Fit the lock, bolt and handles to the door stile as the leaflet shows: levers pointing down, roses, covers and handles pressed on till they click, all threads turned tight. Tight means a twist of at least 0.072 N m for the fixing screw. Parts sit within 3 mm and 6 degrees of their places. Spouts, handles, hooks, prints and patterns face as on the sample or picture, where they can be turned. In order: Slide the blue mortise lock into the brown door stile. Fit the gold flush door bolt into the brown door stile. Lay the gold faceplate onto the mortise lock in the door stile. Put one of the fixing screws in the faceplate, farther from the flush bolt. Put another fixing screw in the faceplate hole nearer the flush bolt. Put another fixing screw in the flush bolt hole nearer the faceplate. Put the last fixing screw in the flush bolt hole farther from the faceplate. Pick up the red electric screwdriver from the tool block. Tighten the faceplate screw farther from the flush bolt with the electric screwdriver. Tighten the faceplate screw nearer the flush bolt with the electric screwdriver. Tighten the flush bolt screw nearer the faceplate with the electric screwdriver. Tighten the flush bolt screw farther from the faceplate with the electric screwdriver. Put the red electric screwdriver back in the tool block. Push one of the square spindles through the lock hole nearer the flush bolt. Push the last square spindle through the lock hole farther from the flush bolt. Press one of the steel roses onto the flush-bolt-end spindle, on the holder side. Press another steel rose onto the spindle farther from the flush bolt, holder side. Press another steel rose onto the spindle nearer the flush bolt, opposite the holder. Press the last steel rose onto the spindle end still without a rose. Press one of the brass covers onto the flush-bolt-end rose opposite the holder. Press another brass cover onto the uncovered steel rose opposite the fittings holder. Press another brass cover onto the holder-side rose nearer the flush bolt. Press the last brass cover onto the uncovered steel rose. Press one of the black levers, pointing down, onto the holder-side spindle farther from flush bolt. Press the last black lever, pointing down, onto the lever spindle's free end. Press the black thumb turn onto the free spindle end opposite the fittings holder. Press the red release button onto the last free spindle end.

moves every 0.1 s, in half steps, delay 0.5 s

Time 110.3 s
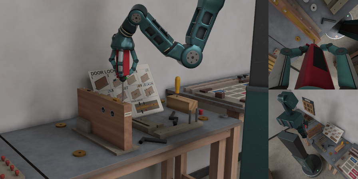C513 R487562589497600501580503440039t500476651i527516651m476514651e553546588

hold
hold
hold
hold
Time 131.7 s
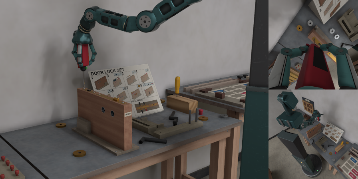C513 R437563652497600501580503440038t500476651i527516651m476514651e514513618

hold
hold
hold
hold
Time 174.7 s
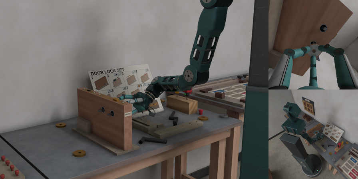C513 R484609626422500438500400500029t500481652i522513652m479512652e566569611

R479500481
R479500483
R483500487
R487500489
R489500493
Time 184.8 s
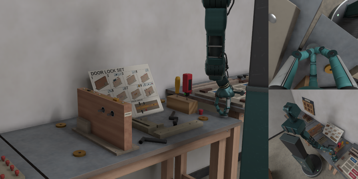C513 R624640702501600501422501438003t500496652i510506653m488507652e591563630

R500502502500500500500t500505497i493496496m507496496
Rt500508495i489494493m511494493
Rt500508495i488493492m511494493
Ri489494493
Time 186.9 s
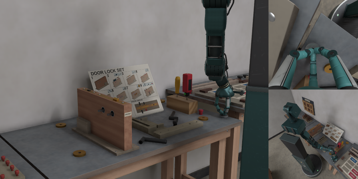C513 R623640701501600501422501438004t500493650i510506651m490506651e591563629

R523498518t500474503m501500500
R523492518496500506500t500475503i499499500
R523476518t500475503
R523456518t500475503
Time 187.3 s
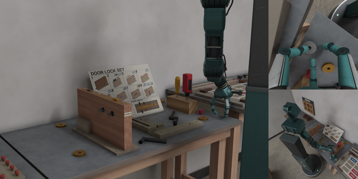C513 R621640699502600502422503438049t500475649i532519653m469518653e590565628

R519448517494502506500
R513452513t500481502i499499500m501499500
R511462509t500483502
R509476507t500486502
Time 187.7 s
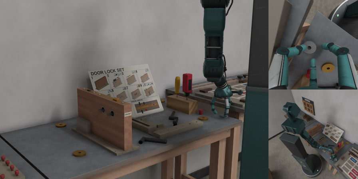C513 R621639699503600502422503438053t500468651i532518653m469518653e589565627

R504490506t500489502
Rt500511500
R498500500500498500500t500516499
Rt500515498
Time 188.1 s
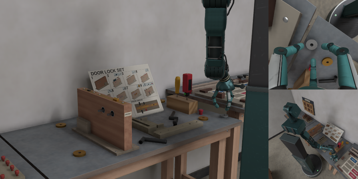C513 R623630701500600500421500438058t500459653i531518653m469518653e590565627

hold
R500500498
hold
R502498500
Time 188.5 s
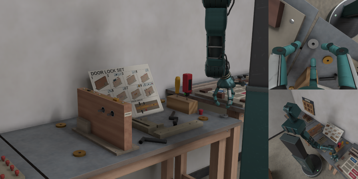C513 R624628702500600500421500438061t500454655i530518653m470517653e591564628

R500496500500502500500
hold
hold
R500502500
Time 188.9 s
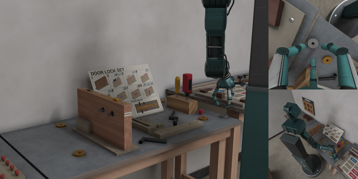C513 R624628702500600500422500438053t500465653i530518653m470517653e591564628

hold
R500502500
hold
hold
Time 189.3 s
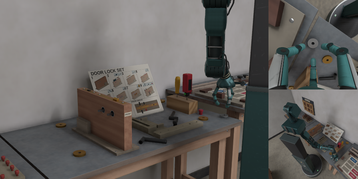C513 R624627702500600500421500438053t500465653i530518653m470517653e591564628

hold
R500510500
R500522500
R500538502
R500548502
R500546502
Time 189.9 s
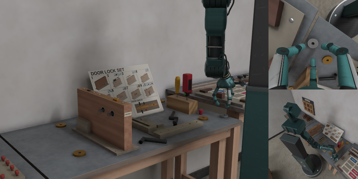C513 R624628702500600500421500438053t500465653i530518653m470517653e591564628

R502538504t500499502i497498500m503498500
R500540502t500499503i495497500m505497500
R498546500t500499503i495497500
R504534504t500499503i495497500m505497500
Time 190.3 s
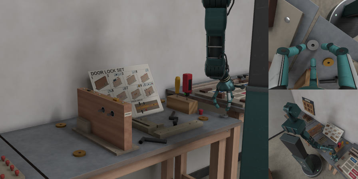C513 R624633702500600500421500438051t500469652i530518653m470517653e591564628

R504528502t500497504i495497500m505497500
Rt500497504i495497500m505497500
Rt500499503i495497500m505497500
Rt500500503i495497500m505497500
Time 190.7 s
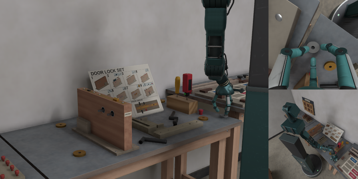C513 R623638702502600503421503438038t500481649i527516653m473516653e591563629

Rt500500502i495497499m505497499
Rt500501502i494497500m505497500
Rt500502502i495497500m505497500
Rt500502501i495497500
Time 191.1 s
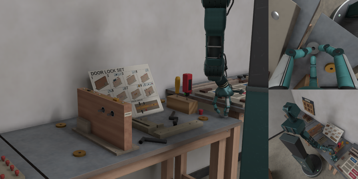C513 R623639702503600504421505438025t500487650i521512653m479512653e590564629

R504510500494500506500t500503501i495497500m505497500
Ri495497500m505497500
Ri495497500m505497500
Ri494497499m505497499
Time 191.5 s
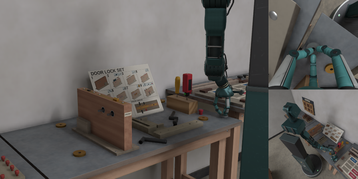C513 R623640702502600503421503438012t500492651i515509653m484509653e591564629

Ri494496499m506497499
Ri494496499m506496499
Rt500501499i497498498m503498498
Rt500505497i492495495m508496495
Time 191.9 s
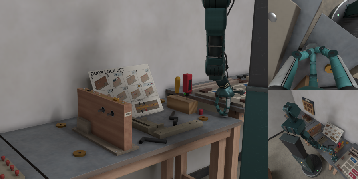C513 R624640702500600501421501438003t500496653i511507653m489506653e591563631

Rt500506496i490494494m509495494
Rt500505498i492495496m508495496
R500502502500500500500t500503498i494496497m506497497
hold
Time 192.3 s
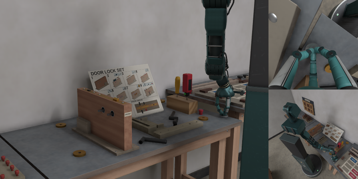C513 R624640702500600500421500438001t500495653i509505654m491505654e592563631

Ri495497497m505497497
hold
R500500500500500500500
Rt500503498
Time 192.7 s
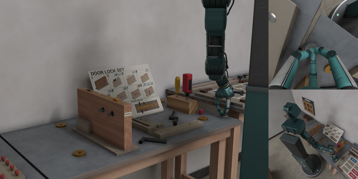C513 R624640702500600501421501438000t500495653i508505653m492505653e591563631

Rm504497497
hold
R500500500
hold
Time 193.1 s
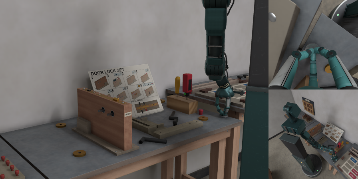C513 R624640702501600501421501438000t500495652i508505653m492505653e591563630

Rt500503499i496497498
Rm504498498
Rt500502498
Rt500500499i498499498m502499499
Rt500488501i507504500m493504500
Rt500474501i519511500m481511501
Rt500470501i522513500m478513500
Rt500470501
Rt500473501m492505500
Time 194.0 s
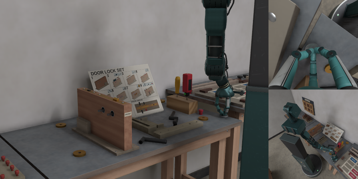C513 R624640702501600501421501438000t500495652i508505653m491505652e591563630

R517502515t500474502i503502500
Rt500474503
R521496519t500474503
R523490520496500506500t500474503i499499500m501500500
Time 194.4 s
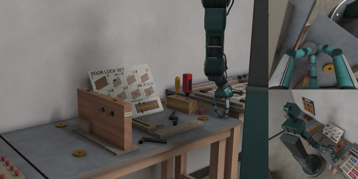C513 R622640700502600501421502438030t500483650i523513653m477513653e590564629

R523476520495500508500t500475503
R523456520t500475503
R519446519t500477502
R513452515
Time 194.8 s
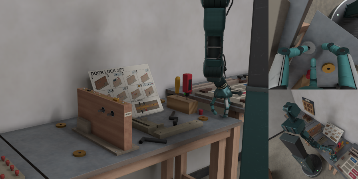C513 R621640699503600502422504438049t500473649i531518653m469518653e589565627

R511462511
R509476509t500485502
R504490506t500489502
Rt500512500
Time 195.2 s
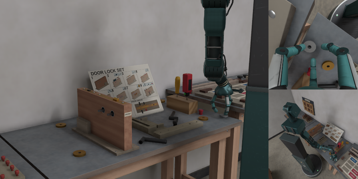C513 R622636700502600501422502438054t500464652i530518652m469518653e590565627

R498498500t500515500
Rt500515499
hold
hold
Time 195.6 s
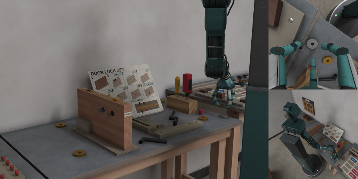C513 R624628702500600500421500438065t500448653i530517652m470518653e591564628

hold
R504498502
R504496504
hold
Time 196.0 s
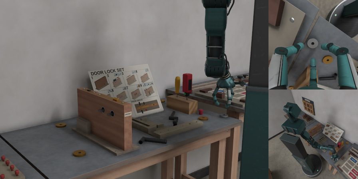C513 R624628702500600500421500438056t500462653i530517652m470518653e591564628

R500502500
hold
R500502500
hold
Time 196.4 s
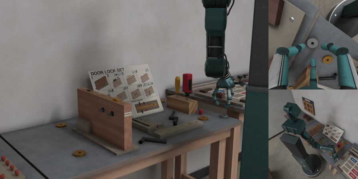C513 R624628702500600500422500438053t500465653i530517652m470518653e591564628

hold
R500510500
R500522500
R498538500
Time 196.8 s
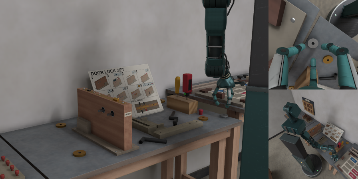C513 R624628702499600500422500438053t500465653i530517652m470518653e591564629

R498548502
R500548502t500496501
R504540502t500498502i498499500m503498500
R502540502t500498503i496497500m505497500
R500546500t500498503
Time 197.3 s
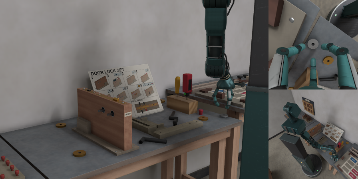C513 R624630702500600500422500438053t500466653i530517652m470518653e591564629

R498546496t500497504i496497500m505497500
R502536500492500505500t500495505i496497500m505497500
Rt500495505i496497500m505497500
Rt500496505i496497500m505497500
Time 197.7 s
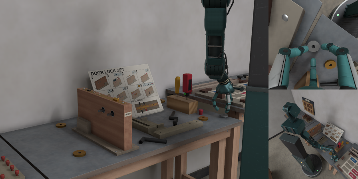C513 R624635703502600502422503438045t500476649i530517652m470517653e591563630

Rt500497504i496497500m505497500
Rt500498503i496497500m505497499
R504522498t500499503i496497500m505497500
Rt500499503i496497500m505497500
